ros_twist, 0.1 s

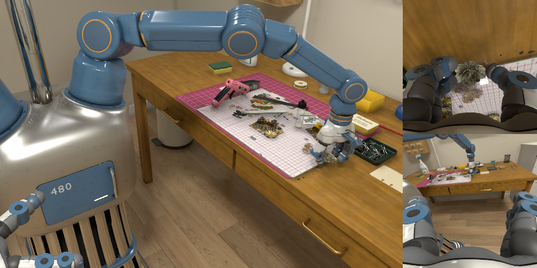R 458 -109 239, -8 99 -8, 98 6 -18, 115, tips 0 -72 116, 15 70 117, -15 70 117. L 414 645 46, 0 -1 -100, -21 -98 1, 40, tips 0 34 116, 15 -25 117, -16 -32 117. Camera 879 -133 642, -69 48 -54, 57 82 1

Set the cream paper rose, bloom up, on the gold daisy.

right_twist: {linear: {x: 0.000, y: 0.000, z: 0.000}, angular: {x: 0.00, y: 0.00, z: 0.00}}
right_gripper: {position: 0.115}
right_thumb: {thumb_x: 0.000, thumb_y: 0.000, thumb_z: 0.000}
right_index: {index_x: 0.000, index_y: 0.000, index_z: 0.000}
right_middle: {middle_x: 0.000, middle_y: 0.000, middle_z: 0.000}
left_twist: {linear: {x: -0.003, y: -0.001, z: 0.005}, angular: {x: 0.00, y: 0.00, z: 0.00}}
left_gripper: {position: 0.039}
left_thumb: {thumb_x: 0.000, thumb_y: 0.000, thumb_z: 0.000}
left_index: {index_x: 0.000, index_y: 0.000, index_z: 0.000}
left_middle: {middle_x: 0.000, middle_y: 0.000, middle_z: 0.000}
